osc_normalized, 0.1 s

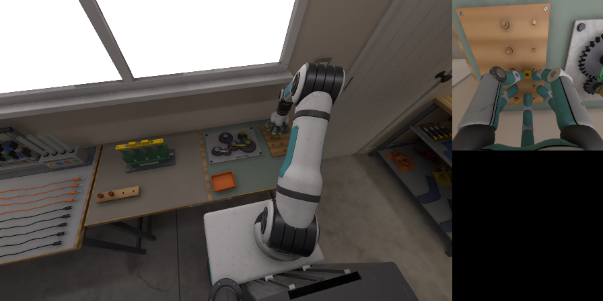R 604 -252 70, 0 0 -100, 84 54 0, 35, tips 0 -26 147, 24 -8 147, 15 21 147, -15 21 147, -24 -8 146. Base. Head -12 56. Camera 13 171 854, 54 -12 -83, -21 -98 0

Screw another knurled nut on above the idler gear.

[0.000, 0.001, -0.019, -0.002, -0.006, 0.007, 0.55, 0.000, 0.000, 0.000, 0.000, 0.000, 0.000, 0.000, 0.000, 0.000, 0.000, 0.000, 0.000, 0.000, 0.000, 0.000, 0.000, 0.000, 0.000, 0.000, 0.000]
